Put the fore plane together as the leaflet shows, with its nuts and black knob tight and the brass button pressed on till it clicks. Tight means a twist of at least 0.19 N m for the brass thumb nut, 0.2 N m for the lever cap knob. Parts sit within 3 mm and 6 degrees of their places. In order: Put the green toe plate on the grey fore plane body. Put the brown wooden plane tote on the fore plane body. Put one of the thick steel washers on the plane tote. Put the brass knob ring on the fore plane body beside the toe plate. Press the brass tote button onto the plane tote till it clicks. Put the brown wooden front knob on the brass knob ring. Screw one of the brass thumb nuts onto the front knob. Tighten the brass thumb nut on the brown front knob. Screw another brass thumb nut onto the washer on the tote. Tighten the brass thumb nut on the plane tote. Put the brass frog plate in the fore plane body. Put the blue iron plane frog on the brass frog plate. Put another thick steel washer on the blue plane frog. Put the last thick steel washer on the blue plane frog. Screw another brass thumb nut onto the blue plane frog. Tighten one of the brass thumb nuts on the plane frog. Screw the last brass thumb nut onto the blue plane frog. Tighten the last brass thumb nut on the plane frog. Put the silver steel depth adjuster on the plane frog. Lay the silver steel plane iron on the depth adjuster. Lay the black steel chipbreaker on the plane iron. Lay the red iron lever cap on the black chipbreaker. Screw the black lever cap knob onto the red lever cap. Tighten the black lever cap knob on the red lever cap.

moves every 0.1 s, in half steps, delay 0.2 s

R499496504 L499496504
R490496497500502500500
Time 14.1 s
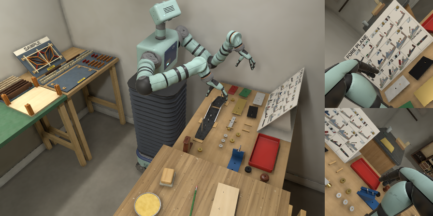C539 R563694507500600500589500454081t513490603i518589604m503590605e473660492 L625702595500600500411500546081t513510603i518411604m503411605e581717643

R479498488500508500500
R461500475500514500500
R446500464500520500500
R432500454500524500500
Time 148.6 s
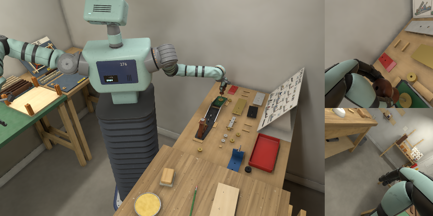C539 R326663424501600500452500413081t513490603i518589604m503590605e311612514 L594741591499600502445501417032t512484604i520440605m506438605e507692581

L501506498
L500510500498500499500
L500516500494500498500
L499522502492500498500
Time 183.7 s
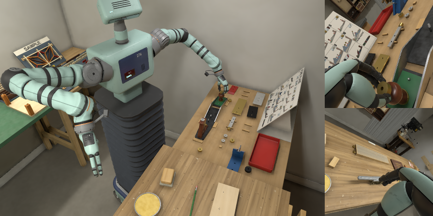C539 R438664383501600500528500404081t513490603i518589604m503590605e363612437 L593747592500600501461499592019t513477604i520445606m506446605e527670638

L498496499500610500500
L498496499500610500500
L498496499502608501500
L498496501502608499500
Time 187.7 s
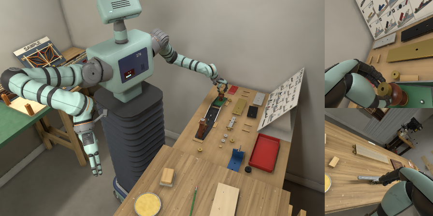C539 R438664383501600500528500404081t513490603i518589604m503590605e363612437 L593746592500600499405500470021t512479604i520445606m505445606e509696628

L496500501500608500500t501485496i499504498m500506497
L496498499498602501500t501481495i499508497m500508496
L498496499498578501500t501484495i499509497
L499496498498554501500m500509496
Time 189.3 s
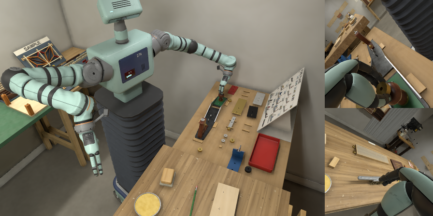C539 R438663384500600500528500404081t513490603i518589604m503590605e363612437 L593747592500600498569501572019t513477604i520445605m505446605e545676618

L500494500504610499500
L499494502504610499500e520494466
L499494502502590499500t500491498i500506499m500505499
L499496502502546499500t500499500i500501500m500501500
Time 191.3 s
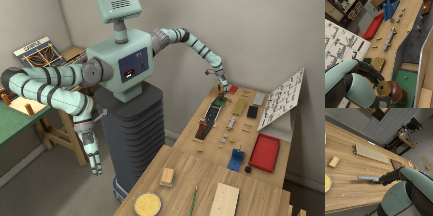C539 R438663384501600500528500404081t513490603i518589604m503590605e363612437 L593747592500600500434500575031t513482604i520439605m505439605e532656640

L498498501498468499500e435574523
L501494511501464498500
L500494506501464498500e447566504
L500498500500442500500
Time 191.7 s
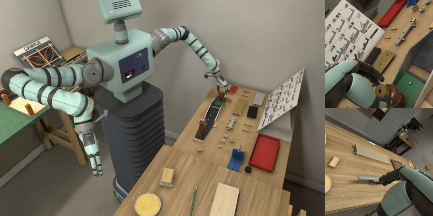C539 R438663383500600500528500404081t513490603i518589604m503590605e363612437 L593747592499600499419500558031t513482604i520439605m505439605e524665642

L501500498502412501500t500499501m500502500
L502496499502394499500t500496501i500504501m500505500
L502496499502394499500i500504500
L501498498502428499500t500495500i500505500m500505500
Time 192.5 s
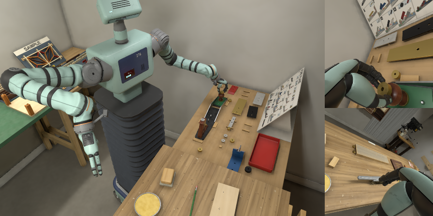C539 R438664383501600500528500404081t513490603i518589604m503590605e364612437 L593747592500600499405500470022t513479605i520444606m505445606e509696629

L496498499499610502500t501482495i499504498m500506497
L498498499498592499500t500481494i499507497m500508496
L500496500496568499500i499508498m500510496
L502496501500556500500e564418493
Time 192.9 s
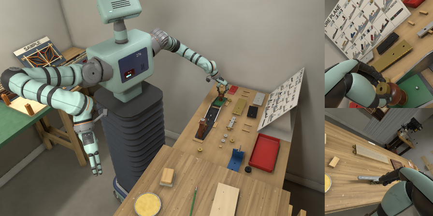C539 R438663384501600500528500404081t513490603i518589604m503590605e363612437 L593747592500600500410500543019t514477604i520445605m505445606e520670642

L503494503502552501500i499507498e521488491
L503494503502568501500e487558488
L501496502498592501500
L500496500496608501500
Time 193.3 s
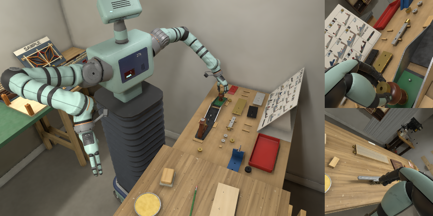C539 R438664383501600500528500404081t513490603i518589604m503590605e363612437 L593747592500600502437499578018t515476604i520445605m505446605e526666640

L501496498496612499500t497484495
L502496499498610499500
L501494498500608500500
L501494498502610499500
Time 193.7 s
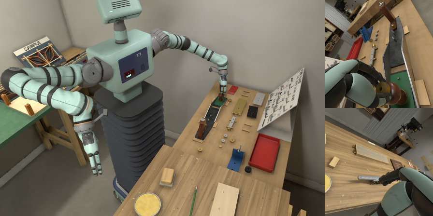C539 R438663384501600500528500404081t513490603i518589604m503590605e363612437 L593747592500600499512501599018t514476604i520445605m505445605e536676628

L501494498502610499500
L501494498502610501500
L501494498502610501500
L501494498500610500500
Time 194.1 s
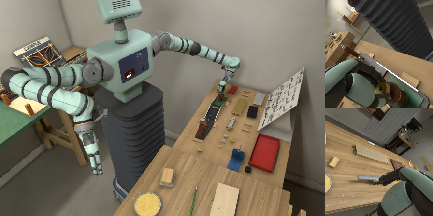C539 R438663384500600500528500404081t513490603i518589604m503590605e364612437 L593747592500600499587500549018t513476604i520446605m505445605e549677612

L499494498500608500500e516496473
L499494498500576500500
L498494499500532500500
hold
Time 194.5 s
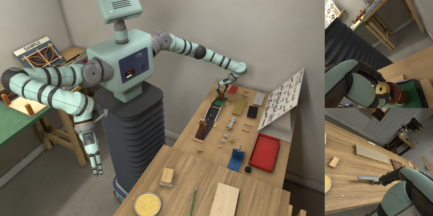C539 R438663384500600500528500404081t513490603i518589604m503590605e363612437 L593747592500600499598500479019t513476604i520445605m505445605e552677606

hold
Lt498489497i500504499m500508497
Lt499490497m500507497
Lt499495499i500502500m500503499
L498496499500496500500t500499500i499500500m499500500
L498496499500464500500t500501500i499499500m500499500
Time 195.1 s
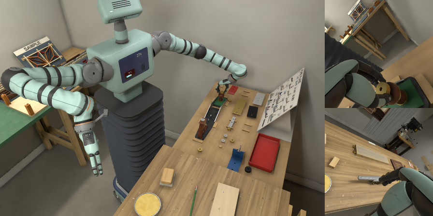C539 R438663384500600500528500404081t513490603i518589604m503590605e363612437 L593747592500600499597500476019t513477604i520445605m505445605e552677606

L498496499500422500500t500501500i499498500m500498500
L498496499500400500500t500502500i500498500m500498500
L498496501500394500500t500504500i500497500m500497500
L499498504500392500500m500497500
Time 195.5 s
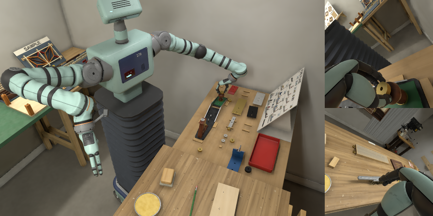C539 R438664383501600500528500404081t513490603i518589604m503590605e363612437 L593747592500600500597500526024t513479605i520443605m505442606e551676608

L499498504498394499500
L498496501498394499500i500499500m500498500
L498496501498392499500i500499500
L498496501498392499500i500499500
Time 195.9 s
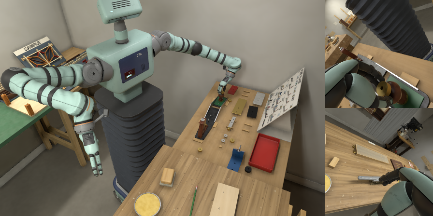C539 R438663384500600500528500404081t513490603i518589604m503590605e363612437 L593747592500600501547500588029t513482604i520440605m505439606e542675623

L498496501498392499500m501500499e434472571
L498496501499394498500
L498498501501394498500
L498498499499414498500
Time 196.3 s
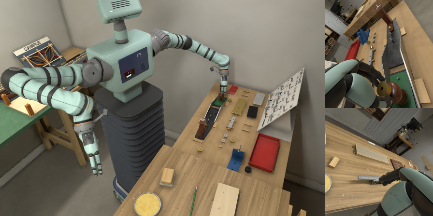C539 R438663384501600500528500404081t513490603i518589604m503590605e363612437 L593747592499600501476499597030t513482604i520439605m505439605e529669637

L497498497497446497500
L497498497498464499500e524448496
L495498495498466499500
L497496495498466499500
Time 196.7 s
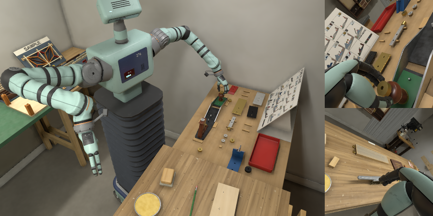C539 R438663384501600500528500404081t513490603i518589604m503590605e363612437 L593747593500600500428500570030t513482604i520439605m506439605e532655640

L499496502500464500500
L498498501500446500500
L499498502502416501500t500499500i500501500
L501496502502396499500t500495500i500505500m500504500
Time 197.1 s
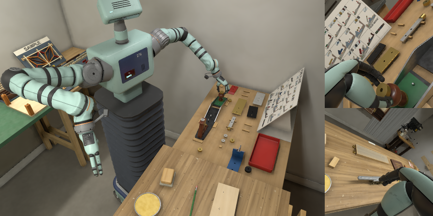C539 R438663384501600500528500404081t513490603i518589604m503590605e363612437 L593747592499600499412500547030t513482604i520439605m506439605e520670642

L502496501502392499500
L501498498502420499500t500495500i500505500m500504500
L499498496502462499500t500496500i500506500m500504500
L501500496502518501500t500501500i500502500m500504500
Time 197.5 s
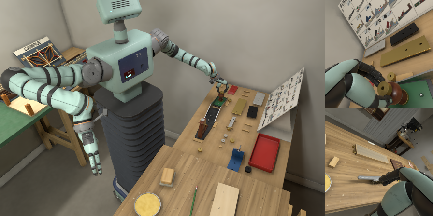C539 R438663384501600500528500404081t513490603i518589604m503590605e363612437 L593747592500600499403499475023t513479605i520443606m506442605e510694630

L501500498500572500500i500500499m500504501
L498500501500600500500t501494499i500504499m500501500
L496500499499610502500t501486497i499507498m500503498
L498498499498590501500t502481494i499510497m499507496
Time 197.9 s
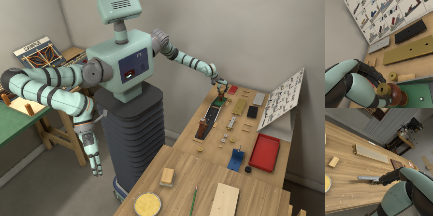C539 R438663384501600500528500404081t513490603i518589604m503590605e363612437 L593747592500600500401500511022t513479605i520445605m506444606e513683638

L502494501498556499500i498510497m499509496
L501494498498538499500t501483495i498510497
L499496498498534501500t499484495
L501494502500532500500
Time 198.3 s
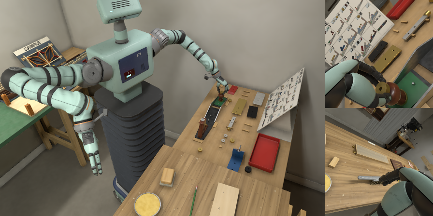C539 R438663384501600500528500404081t513490603i518589604m503590605e363612437 L593747592500600500417500555018t514476604i520446605m505445605e527661642

L505494505502530499500t501485495i499507498m500507497
L503494503500532500500t500483495i499509497m500508497e474542509
L501494502499558502500
L501496502500590500500t498483494
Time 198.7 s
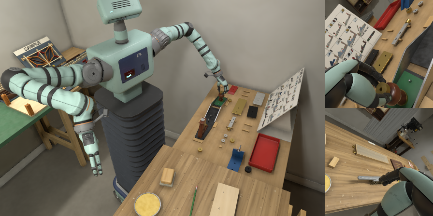C539 R438664383501600500528500404081t513490603i518589604m503590605e363612437 L593747592500600501432499574018t515477604i520447605m505445605e532657640

L499496502498606499500
L500496500498608499500
L502494499498610499500
L501494498500610500500
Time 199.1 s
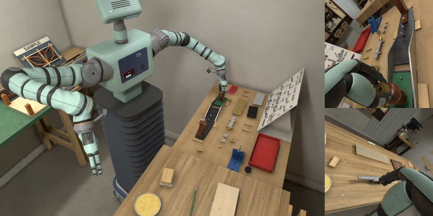C539 R438663384501600500528500404081t513490603i518589604m503590605e363612437 L593747592500600500493500600018t514476604i521446605m505444605e533672632

L501494498502610501500
L501494498502610501500
L499494496502610501500
L499494496502610499500t498484495
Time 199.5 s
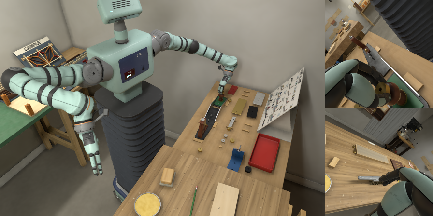C539 R438663384500600500528500404081t513490603i518589604m503590605e364612437 L593747593500600499576501565018t513476604i520447605m505445605e547676616

L499494496502610499500
L497494497502606501500t498486496i498508498m500507498
L497494497502570501500t499494498i499503499m500503499
L497494495502522501500t501500500i500499500m500499500
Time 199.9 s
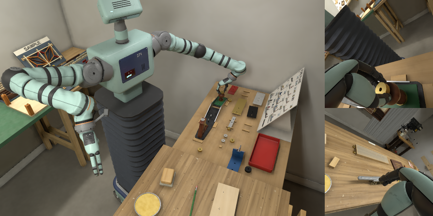C539 R438663384500600500528500404081t513490603i518589604m503590605e364612437 L593747593500600499600500498018t513476604i520447605m505445605e552677606

L497496497500468500500t500501500i500499500
L497496497500420500500t500501500i500498500m500498500
L496496499500398500500t500502500i500498500m500498500
L498496501500394500500t500504500i500496500m500495500
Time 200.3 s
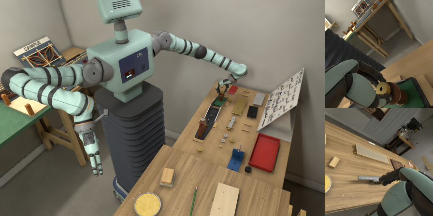C539 R438663383500600500528500404081t513490603i518589604m503590605e363612437 L593747592500600500600500508022t513479604i521444606m505443605e552676607

L499498502500392500500t500504500i500495500m500496500
L497498503498392499500t500504500e456488575
L497496503498394499500t499501500
L497496503498394499500
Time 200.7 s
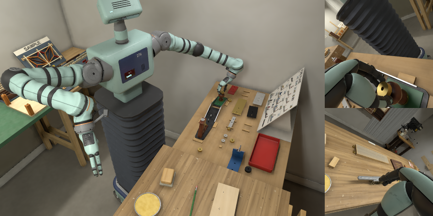C539 R438664383500600500528500404081t513490603i518589604m503590605e363612437 L593747592500600500570500572030t513482604i521440606m505439605e545675619

L496498501498392499500
L496498501498392499500
L498496501498392499500e455454558
L500496500501394498500t500498500i499503500m500502500
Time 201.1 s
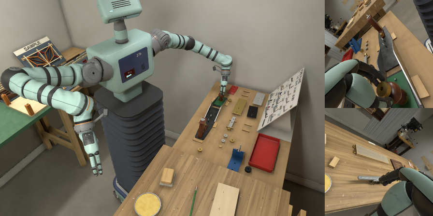C539 R438663384501600500528500404081t513490603i518589604m503590605e363612437 L593747592499600501484499599031t512483604i521439606m505439605e531670635

L499498498499420498500t500494500i499506500m500505500
L495498495497450497500
L492500492498468501500t500495500i500506500m501505500e513468497
L495496495498472501500t500496500i500501500m501505500e461538520
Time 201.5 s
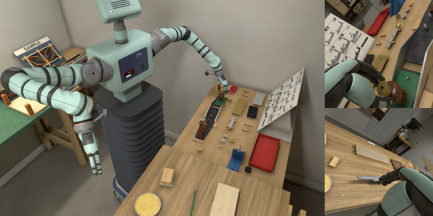C539 R438663384501600500528500404081t513490603i518589604m503590605e363612437 L593747592500600500430500572023t512479604i520443606m505442605e535653638

L499496502500468500500t500499500i500501500m500501500
L500496506501466498500t501492498i500503499m500503498
L500496506501468498500t502485496i499507498m499507497
L501496504501478498500t502482494i499509497m499510496e464546502
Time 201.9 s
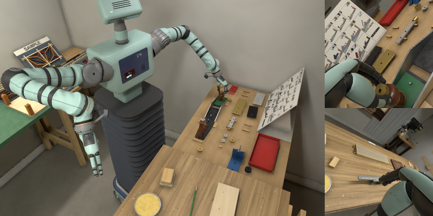C539 R438663384501600500528500404081t513490603i518589604m503590605e363612437 L593747592499600499416500554021t512478605i520445606m506443606e525663642

L502498501501494498500t501485495m499511496
L500498500500516500500t500484495i498511497m499511496e513482499
L500498500500536500500i499510497
L500498500500544500500e564422487
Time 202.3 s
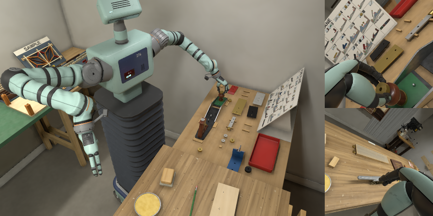C539 R438663383501600500528500404081t513490603i518589604m503590605e363612437 L593747592500600499413500550018t514476604i520447605m505444605e522667642

L501496504502542501500i499508498e541454489
L505496505502554499500
L503496505500576500500
L501496502498590499500t496484494i498508497
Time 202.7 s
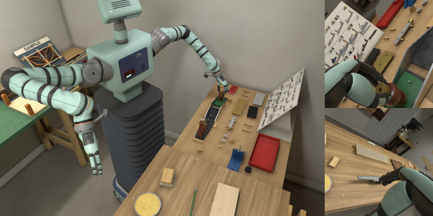C539 R438664383500600500528500404081t513490603i518589604m503590605e363612437 L593747592500600501431499573017t516476604i521447605m504445605e528661641

L501498502498594499500
L502496501498596499500
L502496499500596500500
L502496499500596500500
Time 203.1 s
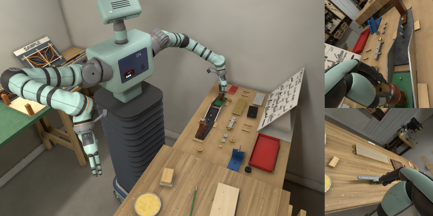C539 R438663384501600500528500404081t513490603i518589604m503590605e363612437 L592747592500600500501500600017t514475604i520447605m504444605e532674633

L502496499500598500500
L503496497500598500500
L503494497500596500500
L501494496501596498500
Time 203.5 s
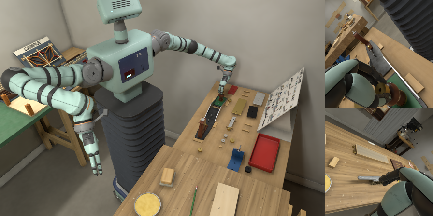C539 R438663384500600500528500404081t513490603i518589604m503590605e364612437 L593747593500600499561500579017t514476604i520448605m504445605e545677618

L501494496501596498500
L501494496500596500500t497483495m501509496e524494461
L499494496500596500500
L499494496500576500500
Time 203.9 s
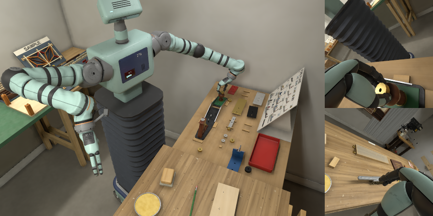C539 R438663384500600500528500404081t513490603i518589604m503590605e364612437 L593747593500600499599500510017t514476604i520448605m504445605e552677607

L497494495500536500500
hold
hold
hold
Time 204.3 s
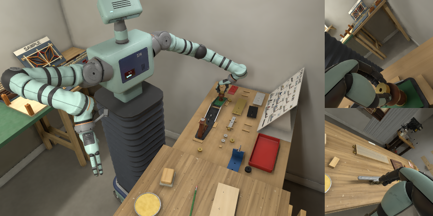C539 R438663384500600500528500404081t513490603i518589604m503590605e363612437 L593747593500600500597500476017t514476604i520448605m506445605e552677606

L497496495t498491498i499503499m500504499
L497496495498490499500t500499500i500500501m500501500
L497496495498452499500t500501500i500499500m500499500
L497496495498414499500t500502500i500499500m500498500
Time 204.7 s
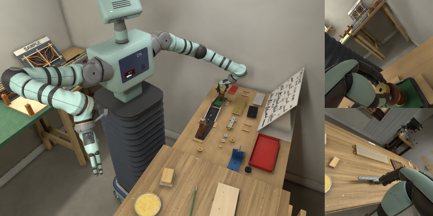C539 R438663384500600500528500404081t513490603i518589604m503590605e363612437 L593747593500600500598500480019t514477605i520447605m506445605e553677606

L499496498498398501500i500498499m500498499
L499496502499396502500t500502500i500499500m500497500
L499496504500394500500t500503500i500494500m500496500
L498496501498394499500t499498500i499502500m500503500
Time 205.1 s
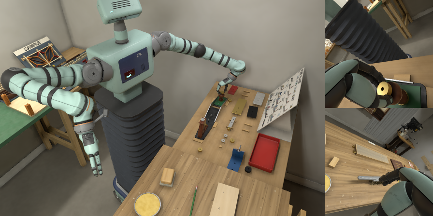C539 R438664383500600500528500404081t513490603i518589604m503590605e363612437 L593747592500600501587500549024t514480605i521445605m506442605e550676612

L497496503498396499500t499498500i499505500m500505500
L499496502498402499500t499498500i499505500e442482573
L499494502497436497500i500505500m500505500
L500496500497484497500t500494499i500502499m500502499
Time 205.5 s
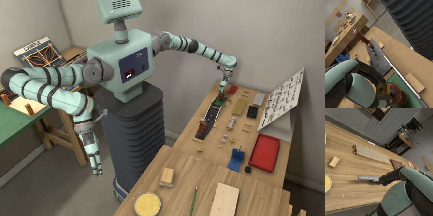C539 R438663384501600500528500404081t513490603i518589604m503590605e363612437 L593747592499600501526500596022t513480605i520446606m506444605e539674627

L500498500498540499500t501485496i499507498m499506497
L502498501500586500500t502478493i498510496m499510495
L502498499500606500500t501478492i498510496m499511495
L501496498501610498500t499478492i498511496
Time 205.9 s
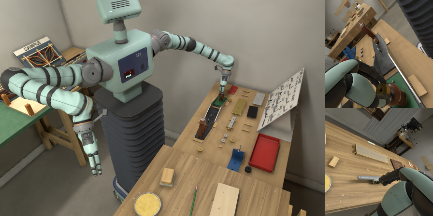C539 R438663384501600500528500404081t513490603i518589604m503590605e363612437 L593747592500600499547500588018t515477604i520447605m505445605e542675623

L501496498501610498500t498479493m500510496
L501496498500610500500
L499496498502610501500t496480493i499512496
L501496498502604499500t494479492
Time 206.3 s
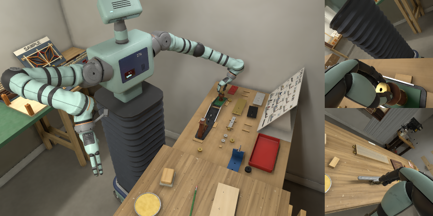C539 R438663384500600500528500404081t513490603i518589604m503590605e364612437 L593747592500600499599500515016t519476604i519447605m505447604e551676609

L500496500500566500500
L500496500500524500500t490480492m500508497
hold
hold
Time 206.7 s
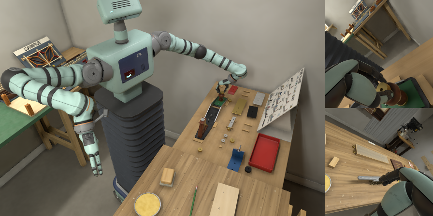C539 R438663384500600500528500404081t513490603i518589604m503590605e363612437 L593747592500600500597500477015t520475604i521447605m504447604e552677606

Lt495486496i498508498m501507498
L499496498500498500500t497495499i499503499m501502499
Lt500501500i500499500m500499500
L498496499500492500500t499501500i500499500
L498496499498456499500t499502500i500499500m500498500
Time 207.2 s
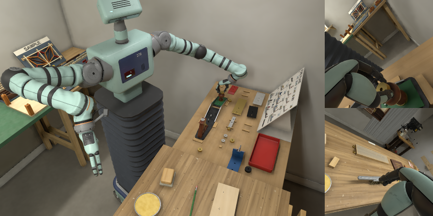C539 R438663384500600500528500404081t513490603i518589604m503590605e363612437 L593747592500600500598500479016t521475604i521446605m504446605e553677606

L498496499498420499500t499502500i500498500m500498500
L498496499500406500500t498505500i500494500m500495500
L498496501500402500500t492501501i499501500m501502501
L497496503500402500500t492501500i499501500m501504500
